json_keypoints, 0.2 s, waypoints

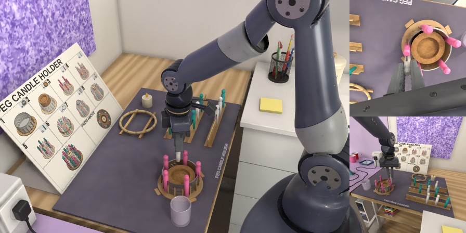R 427 95 915, 1 0 -100, -78 62 -1, 13. Base. Camera -78 623 1567, 56 -57 -60, -72 -70 -1
{"arm": {"points": [426.2, 95.5, 1035.0, 440.1, 85.1, 915.1, 414.3, 105.6, 914.9]}, "base": [0.0, 0.0, 0.000]}

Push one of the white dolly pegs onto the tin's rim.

{"arm": {"points": [425.8, 95.3, 1016.7, 438.5, 85.9, 896.8, 415.1, 104.6, 896.6]}, "base": [0.2, 0.0, 0.000]}
